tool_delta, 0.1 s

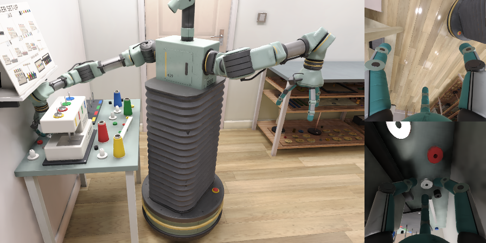R -648 674 1131, -5 98 19, -82 -15 55, 40, tips 0 -28 146, 24 14 147, -24 14 146. L 456 380 877, 0 100 0, -85 0 53, 142, tips 0 82 147, 71 -41 147, -71 -41 147. Base. Camera 698, 2 46 89, 100 -3 0

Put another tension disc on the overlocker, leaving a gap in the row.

R503501507510511484500t500500500i500500500m500500500 L500500500 B500500500
